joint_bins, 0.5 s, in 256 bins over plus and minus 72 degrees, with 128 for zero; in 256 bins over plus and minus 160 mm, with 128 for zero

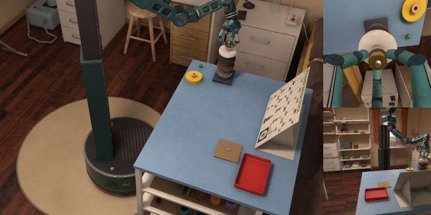R joints -8 47 63 -38 -96 -114, 637 11 253, 1 1 -100, -40 92 1, 38, tips 0 -28 152, 24 14 152, -23 13 152. Torso joints 763. Base. Camera 3 -1736 1545, 10 70 -70, 99 -14 1

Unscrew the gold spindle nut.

129 152 78 130 108 194 81 128 127 128 128 128 128 127 129 128 128 128 128 128
